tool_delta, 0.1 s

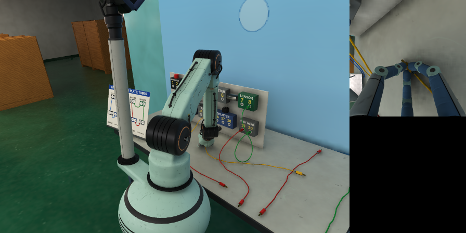R 124 720 1183, -4 70 71, 4 71 -70, 6, tips 0 -12 147, 10 3 145, -10 3 145. Base. Camera 738, -3 41 91, 100 7 0

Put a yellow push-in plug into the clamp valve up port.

R500495495500500500494t500500500i490499495m510500495 B500500500
